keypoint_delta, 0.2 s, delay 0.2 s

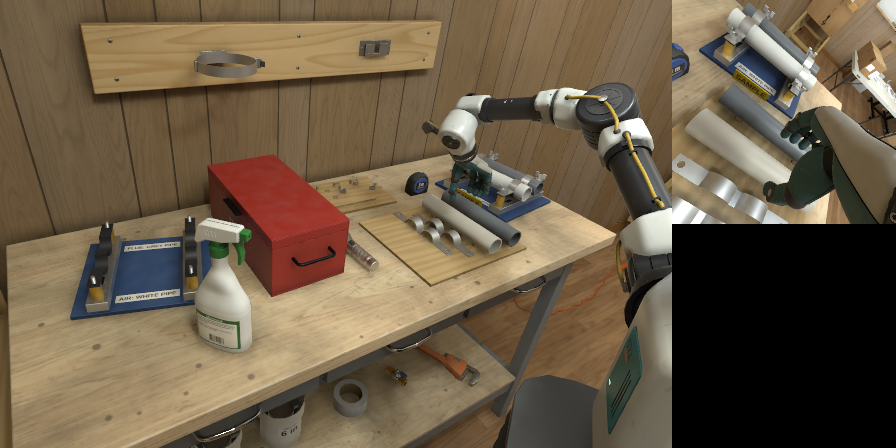R 381 540 1056, 0 100 -1, 80 0 60, 62, tips 15 12 124, 21 88 126, 4 89 125, -12 86 121, -27 89 109. Base. Camera 666, 4 53 85, 100 -8 0

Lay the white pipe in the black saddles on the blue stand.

R509553508502499508501499492t500499500i500494500m500493500r500497500l500497500 B500500500
